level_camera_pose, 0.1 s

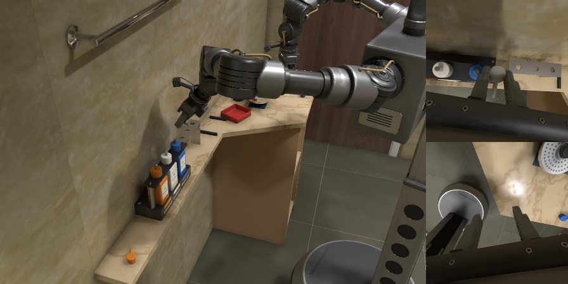R 303 732 1593, 0 100 0, -12 0 99, 52. L -106 711 1205, -48 84 24, 44 0 90, 25. Base. Camera 1743, 0 55 84, 100 0 0
R576683648500600500488500599052 L473678551452584524544500590025 B500500500

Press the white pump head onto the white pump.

L469678535451585521539500592012
